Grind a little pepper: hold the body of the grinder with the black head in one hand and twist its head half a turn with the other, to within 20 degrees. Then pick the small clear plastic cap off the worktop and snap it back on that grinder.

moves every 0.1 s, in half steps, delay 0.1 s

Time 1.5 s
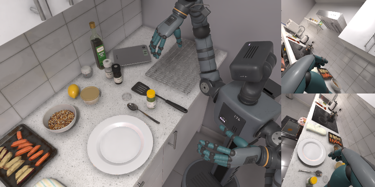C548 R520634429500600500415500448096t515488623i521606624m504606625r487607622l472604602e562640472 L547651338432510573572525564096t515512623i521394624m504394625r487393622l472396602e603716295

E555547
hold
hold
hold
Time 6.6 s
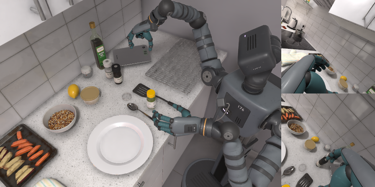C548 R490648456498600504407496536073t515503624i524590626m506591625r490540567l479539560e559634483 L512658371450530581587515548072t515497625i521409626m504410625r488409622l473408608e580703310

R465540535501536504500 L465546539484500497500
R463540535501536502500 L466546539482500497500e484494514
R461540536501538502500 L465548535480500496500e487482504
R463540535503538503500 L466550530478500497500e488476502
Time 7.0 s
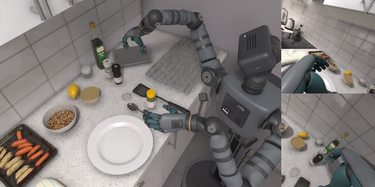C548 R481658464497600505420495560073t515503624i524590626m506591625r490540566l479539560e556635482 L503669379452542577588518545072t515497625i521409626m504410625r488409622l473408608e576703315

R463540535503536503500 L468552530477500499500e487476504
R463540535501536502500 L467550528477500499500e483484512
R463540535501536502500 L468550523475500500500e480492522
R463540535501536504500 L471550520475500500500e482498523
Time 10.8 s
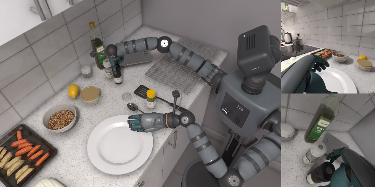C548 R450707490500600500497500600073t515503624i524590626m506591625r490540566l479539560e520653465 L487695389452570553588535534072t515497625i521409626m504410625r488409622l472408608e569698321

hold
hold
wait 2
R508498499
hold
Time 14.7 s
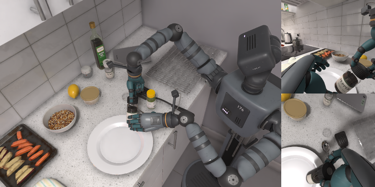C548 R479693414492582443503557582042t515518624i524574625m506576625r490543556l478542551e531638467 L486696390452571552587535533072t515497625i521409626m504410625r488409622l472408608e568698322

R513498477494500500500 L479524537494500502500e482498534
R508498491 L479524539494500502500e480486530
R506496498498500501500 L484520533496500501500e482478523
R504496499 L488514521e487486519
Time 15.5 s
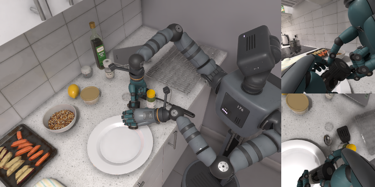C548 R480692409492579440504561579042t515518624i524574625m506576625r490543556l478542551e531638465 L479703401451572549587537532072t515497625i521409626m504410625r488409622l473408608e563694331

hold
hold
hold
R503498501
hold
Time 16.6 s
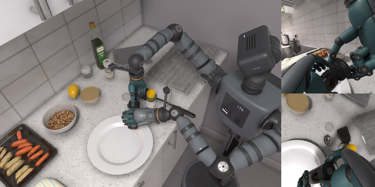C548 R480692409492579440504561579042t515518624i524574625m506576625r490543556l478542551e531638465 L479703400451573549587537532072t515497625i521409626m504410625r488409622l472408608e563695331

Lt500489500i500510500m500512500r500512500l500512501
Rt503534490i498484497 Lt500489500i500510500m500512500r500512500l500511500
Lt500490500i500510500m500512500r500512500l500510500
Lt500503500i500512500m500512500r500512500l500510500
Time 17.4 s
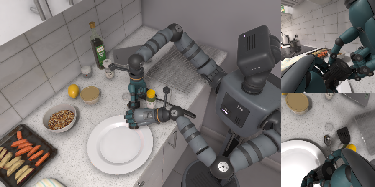C548 R480693409492579440504561580042t515519624i524575625m506577625r490543556l478542551e531638465 L479703400451573549587537532048t516490625i521429626m504426625r487431622l472431610e563695331

R504498501499498503500 Lt502464491i499515496m500510497r500505499
R504498501501486510500 Lt503464490i499519496m500514497r501506498l500501500
R504498501503470522500 Li499519495l500503500
R506498498504450539500 Lt502464490
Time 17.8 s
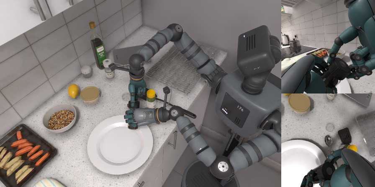C548 R480693409492579439498561580042t516518624i524575625m506576625r490543556l478542551e531638466 L479703401451573549587537531043t515485625i521427625m504426625r487428622l472429610e563695331

R506496498506434551500 Lr500504499
R506496500506426557500
R506498500507426559500
R506498498507424559500
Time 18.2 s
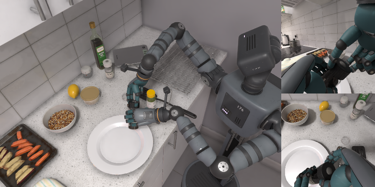C548 R480692409492579439444547569042t516518624i524575625m506576625r490543556l478542551e536643477 L479703401451573549587537532043t516486625i521427625m503427626r487429621l472432610e563695331

R506498498506426555500
R506498498506438549500
R508498497505448540500
R508498497506452536500e484664497
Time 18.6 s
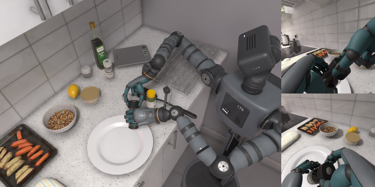C548 R480692409492579439405512528042t516519624i524575625m506576625r490543556l478542551e537667490 L479703401451573549587537532043t516486625i521427625m503427626r487429621l472432610e563695331

R508500497506444542500e497656478 Lt500463489m501512496
R507502502506434549500
R508500504507430552500
R507500502507432552500
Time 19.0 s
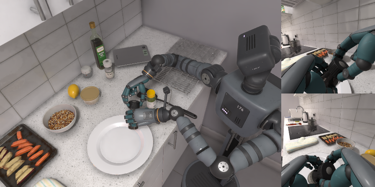C548 R481692408492579439403480486042t516519624i524575626m506576625r490543556l478542551e537700487 L479703400451573549587537532043t516486625i521428625m504428625r487429621l472432610e563695331

R505500503507432552500
R505500503507430552500
R505500503506430555500t500533489
R505500503506428557500
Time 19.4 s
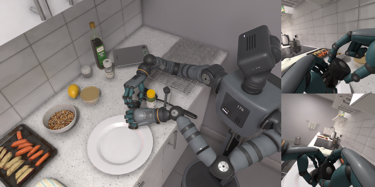C548 R481692409493579440437449441042t516519624i524575626m506576625r490543556l478542551e539710483 L479703401451572549587537532043t515486624i521428625m504427625r487428621l472432610e563695331

R505500503506432555500
R504498501504446543500
R506498500503466528500
R506498500503484514500
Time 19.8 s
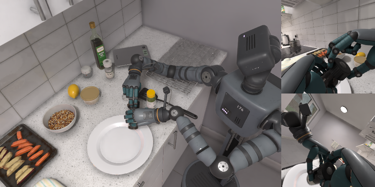C548 R481693409492579439493438422042t515518624i524574626m506576625r490543556l478542551e532709478 L479703400451573548587537532043t515486624i521428625m504427625r487428621l472432610e563695331

hold
hold
R504498501 Lt500463490i500517496m501513496
Rt503533490
Rt502521495i498490498m500489497
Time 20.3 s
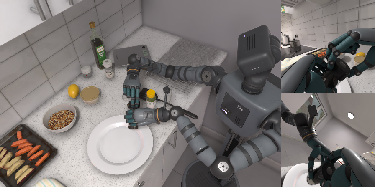C548 R481693409492579439502439421042t514518624i524574626m506576625r490543556l478542551e530708477 L479703400451573549587537532043t515486624i521428625m504427625r487428621l472432610e563695331

Rt500504500i500498500m500498500
Rt500499500i500501500m500501500
Rt500499500i500502500m500501500 L504498499
Rt500499500i500502500m500502500
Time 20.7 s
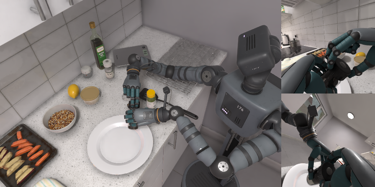C548 R481693409492579439502439421046t515516624i525576626m506578626r490543556l478542551e530708477 L479703401451573549587537532043t515486625i521428625m504427625r487428621l472432610e563695331

Rt500498500i500502500m500502500
Rt500493500i500506500m500507500r500498502l500499501
Rt500489500i499511500m500512500r500499504l500499503
Rt500489500i499512500m500511500r500498507l501497504
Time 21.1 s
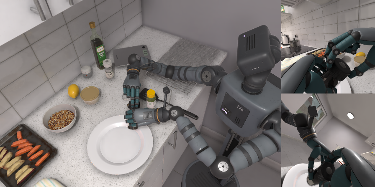C548 R481693409492579439502439421056t515511624i525581626m506583626r490542557l478541552e530708477 L479703400451573549587537532043t514486624i521428625m504427625r487428622l472432610e563695331

Rm500505500l501499505
Rt500497500r500500504
Rr500500502l500500503
R505496503r500500502
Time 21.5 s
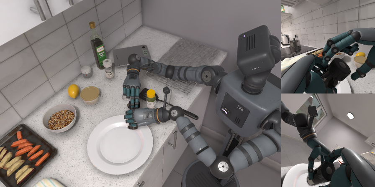C548 R481693409492579439502439421073t515503624i524591626m506591626r490541563l479539557e530708477 L479703400451573549587537532043t514486624i521428625m504427625r487428622l472432610e563695331

R505486509l500500502
R507474521502502499500r500500502
R508462535501506497500r500499501
R506462544503514495500 L509498501502502499500
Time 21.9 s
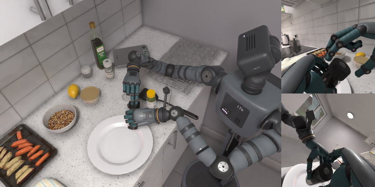C548 R482689412492579440501440420074t515502624i524591626m506591626r490541566l479539559e530707478 L479703400451573549587537532043t514486624i521428625m504427625r487428622l472432610e563695331

R501480542506524492500 L517500507506508498500e501484489
R497500535508530491500 L525504511509516495500e504478480
R493510530508532491500 L535506516514522491500
R492514526507534489500 L542508520517526488500
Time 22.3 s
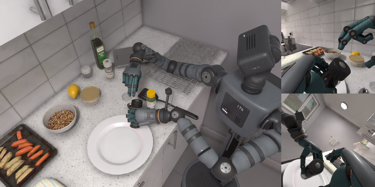C548 R480686422486582445482443420074t515502624i524591626m506591626r490540566l479539559e533705482 L482704403458571556591533526043t514486624i521428625m504427625r487428622l472432610e563692328

R494516525507534489500 L546508523517528488500
R494516527507534489500 L544508523517530488500
R492516528507534489500 L544508523517530488500
R492516526507534489500 L543510521517528488500t502463490m500514495r501504499
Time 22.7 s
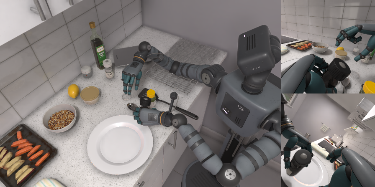C548 R478690428479586454457450425074t515502624i524591626m506591626r490540566l479539559e538708484 L492706409479566572597522509043t514486624i521428625m504427625r487428622l472432610e566694324

R492516526507532489500 L544510523517528488500
R492514526508532491500 L544510523517528488500e505494490
R492514526508534491500 L544510523517528488500e501494496
R492516526507534489500 L544508523517528488500
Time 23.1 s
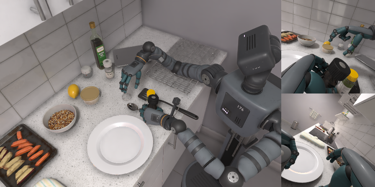C548 R475694434476590464435457437074t515502624i524591626m506591626r490540566l479539559e541709486 L502708414501556583599513490043t514486624i521428625m504427625r488428622l472432610e568694321

R492518526507532489500 L544508523517528488500
R491518524507532489500 L544510525517528488500
R491520524507534489500 L545510527519528487500
R492524526509534489500 L545512527517528488500
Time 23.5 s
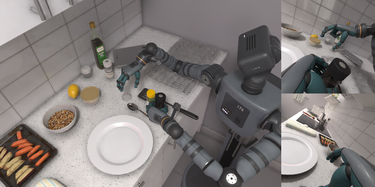C548 R472698441476594475418466454074t515502624i524591626m506591626r490540566l479539559e543709487 L511710420523544587596506471043t514486624i521428625m504427625r488428622l472432610e569700322

R492526526509534489500 L539518523516526491500
R492528526508534491500 L531524517513520494500
R492534526508532491500 L520530510507510496500t503463490i499517496
R492538526507532489500 L511532503501504497500
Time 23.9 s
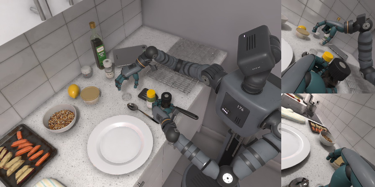C548 R469705447479597486406476475074t515502624i524591626m506591626r490540566l479539559e544708488 L519714425540533585590504456043t514486624i521428625m504427625r488428622l472432610e571711329

R491542524507534489500 L506530500
R492546526507534489500 L504522499
R492546526507534489500
R493544523508530491500
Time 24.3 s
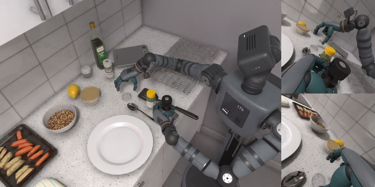C548 R467715453485599495401485499074t515502624i524591626m506591626r490540566l479539559e544707489 L519720425541532585589503455043t515486625i521427625m504427625r488428621l472432610e572715331

R494534519506524494500
R498522513504516494500
R502508506
R504500501500502500500
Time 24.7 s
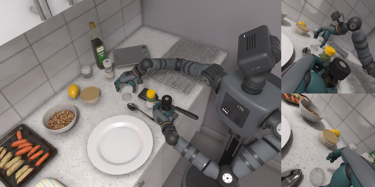C548 R465721458490599501402490514074t515502624i524591626m506591626r490540566l479539559e544706489 L519720425541532585589503455043t515486625i521427625m504427625r488428621l472432610e572715331

R504498499
hold
R502502499
R502508499499500496500e497488503
R502520499499500490500
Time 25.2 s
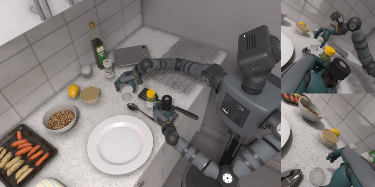C548 R465722458490599501402490515074t515502624i524591626m506591626r490540566l479539559e544706489 L519720425541532585589503455043t515486625i521427625m504427625r488428621l472432610e572715331

R500532500498500488500
R500538500498500488500
R502536499499500492500
R502530499
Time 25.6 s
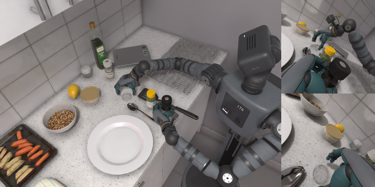C548 R465728457498600500401498515074t515502624i524591626m506591626r490540566l479539559e543704489 L519720425541532585589503455043t515486625i521427625m504427625r488428621l472432610e572715331

R504526499
R504516501500500500500
R504506501
hold
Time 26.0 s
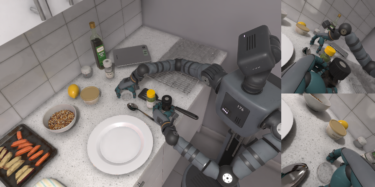C548 R465734458500600500401500515074t515502624i524591626m506591626r490540566l479539559e544706489 L519720425541532585589503455043t515486625i521427625m504427625r488428621l472432610e572715331

R504500499
Rm500500499
Rt500505500i500498499m500496499
Rt500510500i500492500m500490500
Rt500512500i500489500m500488500
Rt500511500i500488500m500488500
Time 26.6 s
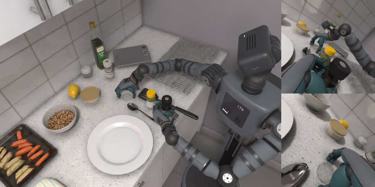C548 R465735458500600500401500515065t515507624i524588625m506587625r490540566l479539559e544706489 L519720425541532585589503455043t515486625i521427625m504427625r488428621l472432610e572715331

Rt500510500i500489500m500488500
Rt500501500i500495500m500499500 Lt500463490
Rt501515498i499495499m500494498r500500498l500500499
Rt503529494i499490498m500489496r500500497l501500497
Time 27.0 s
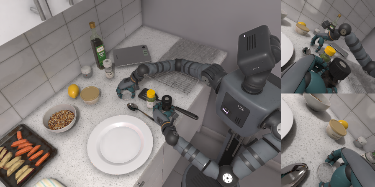C548 R465734458500600500401500515051t515512625i524578626m506578626r490540566l479539559e544706489 L519720425541532585589503455043t515486625i521427625m504427625r488428621l472432610e572715331

R504494499500496500500t503536491i499486497m500485495
R504482499498488501500r500500497l501501497
R503466501499480503500t503535491i498482497m499481495r500500497
R504452501499472503500r500500497l500500498
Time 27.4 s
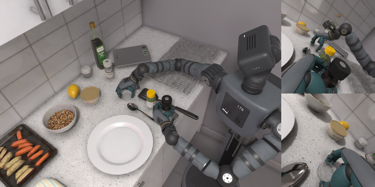C548 R465733457500600500401500511049t515515624i524578625m506579625r490540562l479540556e544706489 L519720425541532585589503455043t515486625i521427625m504427625r488428621l472432610e572715331

R504442501497466503500r500500497l500500498
R504440499497464503500
R504440499497464503500t503536490r500501498l500501498
R504440501497464503500
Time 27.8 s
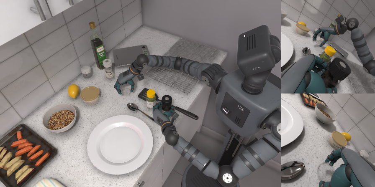C548 R465722458498600498401498487048t515514624i524577626m505578625r491540559l479540554e543704490 L519720425541532585589503455043t515486625i521427625m504427625r488428621l472432610e572715331

R504440501497464503500
R504440499497464505500r499501499l500501499
R506442498497464505500
R509446497497464503500
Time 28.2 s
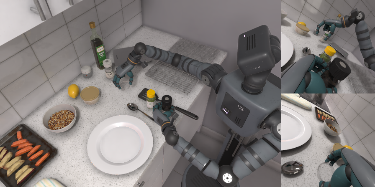C548 R465709458496600494408495460048t515515624i524578626m505578625r490541558l479541552e540698490 L519720425541532585589503455043t515486625i521427625m504427625r488428621l472432610e572715331

R517450494497464503500r500501499l500500499
R526458489499464503500 Lm501515495
R536466482497464503500
R549476475497464503500
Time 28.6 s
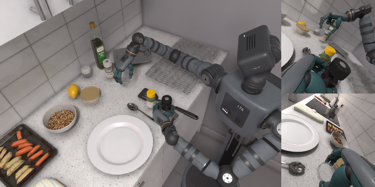C548 R468698456496600491423492437048t515515624i524578626m505578625r490542556l478542551e538691491 L519720425541532585589503455043t515486625i521427625m504427625r488428621l472432610e572715331

R563486466497464503500
R575494460497464503500
R582500456497464503500e509532497
R584502455498464501500
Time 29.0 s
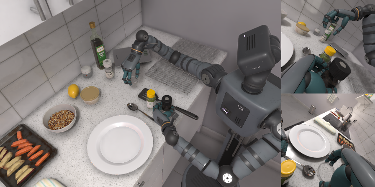C548 R480695449496599488443488419048t515515624i524578626m505578625r490542556l478542551e538695490 L519720425541532585589503455043t515486625i521428625m504427625r488428621l472432610e572715331

R584504455498464501500 L504500501
R582502456497464503500
R582502456496464501500e511516501
R583502453496464501500e512508504
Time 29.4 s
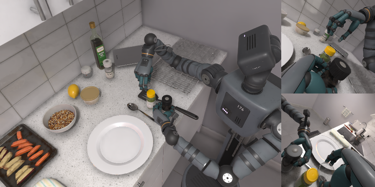C548 R497695440497599486468486406048t515515624i524578626m505578625r490542556l478542551e540702488 L519720425541532585589503455043t515486625i521428625m504427625r488428621l472432610e572715331

R583502453496464501500e506510500
R580502456496466501500e503510497
R566504463498470501500e501510496
R541510478498482501500e503512495
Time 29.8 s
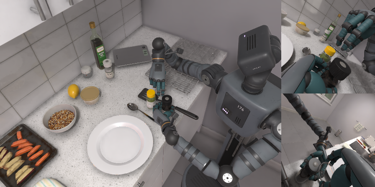C548 R515696430499599483494483402048t515515624i524578626m505578625r490542556l478542551e541704489 L519720425541532585589503455043t515486625i521428625m504427625r488428621l472432610e572715331

R520512489497492499500
R509508495
hold
hold
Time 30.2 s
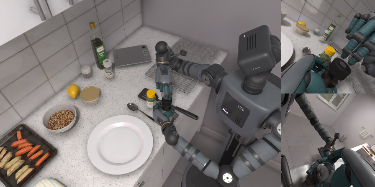C548 R520698427501598482503482402048t515515624i524578626m505578625r490542556l478542551e542706488 L519720425541532585589503455043t515486625i521427625m504427625r488428621l472432610e572715331

R504506499
R504514499501500497500
R504514499
R503510497
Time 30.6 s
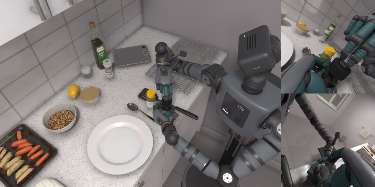C548 R520700427502598482503482402048t515515624i524578626m505578625r490542556l478542551e543708487 L519720425541532585589503455043t515486625i521427625m504427625r488428621l472432610e572715331

R504506494t502535490i498482496m501482495r500501499
R504502492
R503502491503500501500
R503502491504500501500
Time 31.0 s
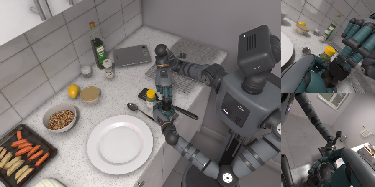C548 R520701426502598483503483402048t514515624i524577625m507578625r490543556l478542551e543709487 L519720425541532585589503455043t515486625i521427625m504427625r488428621l472432610e572715331

R504502492511500501500
R503504495515500501500
R503506497520500502500
R505506496522500501500
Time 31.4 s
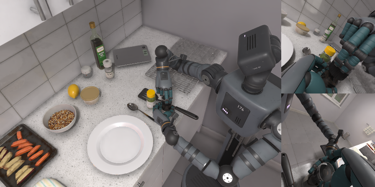C548 R520702425502600490503490401048t514514624i524577625m507578625r490543556l478542551e541704488 L519720425541532585589503455043t515486625i521428625m504427625r488428621l472432610e572715331

hold
R504502499
R503502501500500500500
Rt505536491i498483497
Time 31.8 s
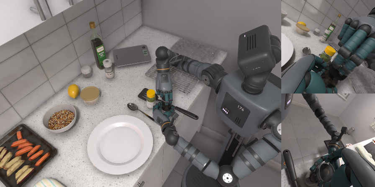C548 R520703425501600500503500400048t513514624i524577625m507578625r490543556l478542551e540699490 L519720425541532585589503455043t515486625i521427626m504427625r488428621l472432610e572715331

hold
R504510499
R504518499
R504524501
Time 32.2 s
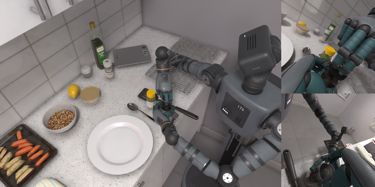C548 R520703425501600500503500400048t514514624i524577625m507578625r490543556l478542551e540699490 L519720425541532585589503455043t515486625i521428625m504427625r488428621l472432610e572715331

R503528501 Lm501515494r500503500
R503526501
R503526501
hold
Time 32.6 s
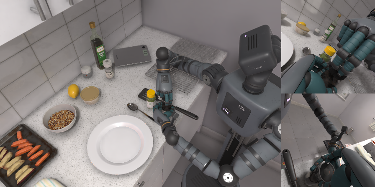C548 R520704424500600499503499400048t514514624i524577625m507578625r490543556l478542551e540700489 L519720425541533585589503455043t515485625i521427626m504427625r487428622l472432610e572715331

hold
R503514501
R503504501
R503500501
R504496501
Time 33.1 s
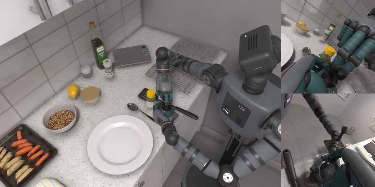C548 R520704425501600500503500400048t515514624i524577625m507578625r490543556l478542551e540699490 L519720425542532585589503455043t515485625i521427626m504427625r487428622l472432610e572715331

hold
hold
hold
hold
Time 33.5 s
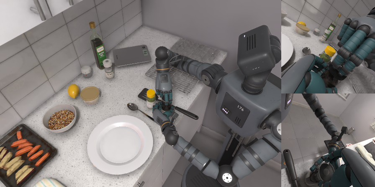C548 R520703425501600500503500400048t515515624i524577626m507578625r490543556l478542551e540699490 L519720425542533585589503455043t515485625i521427626m504427625r487428622l472432610e572715331

R504498499
Rt501518497i499491499m499490498 Lt499481497i500509499m500508498r500502500
Rt500499500i500499500m500499500 Lt501500500i500501500m500501500r500501500
Ri500501500m500501500 Lt500501500i500499500m500499500r500499500l500499500
Rt500499500i500502500m500502500 Lt500501500i500499500m500499500r500498500l500498500
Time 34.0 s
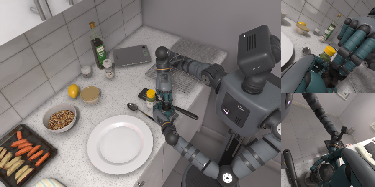C548 R520703425501600500503500400050t514513624i524578626m507579625r490543556l478542551e540699490 L519720425541533585589503455045t515487625i521427626m504426625r487427622l472432610e572715331

Rt500499500i500502500m500502500 Lt499501500i500498500m500498500r500497500l500497500
Rt500498500i500502500m500502500 Lt499502500i500497500m500497500r500497500l500496500
Rt500493500i499507500m500508500r500499504l500499503 Lt499505500i500491500m500492500r500491500l500487500
Rt500492500i499509500m500509500r500499503 Lt500508499i500487499m500487500r500487500l500480499
